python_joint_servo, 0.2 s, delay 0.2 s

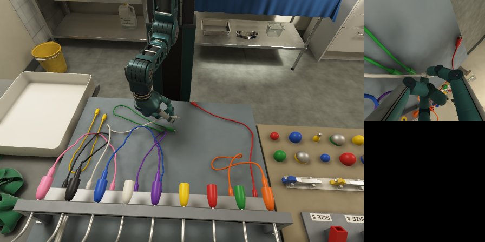R joints 12 0 100 -2 -99 -110, 366 22 907, -8 60 -79, -12 78 61, 21, tips 0 29 106, 12 7 150, -11 7 149. Torso joints 824. Base. Camera 860 67 1526, -61 0 -79, -3 100 3
arm.servo_j([0.207, 0.008, 1.754, -0.038, -1.735, -1.924])
arm.gripper.move(0.021)
arm.move_thumb(0.000, 0.029, 0.106)
arm.move_index(0.012, 0.007, 0.150)
arm.move_middle(-0.011, 0.007, 0.149)
torso.move(0.824)
base.move(0.000, 0.000, 0.000)

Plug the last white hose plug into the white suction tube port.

arm.servo_j([0.334, 0.074, 1.868, 0.053, -1.915, -1.490])
arm.gripper.move(0.006)
arm.move_index(-0.009, -0.005, 0.135)
arm.move_middle(0.009, -0.005, 0.135)
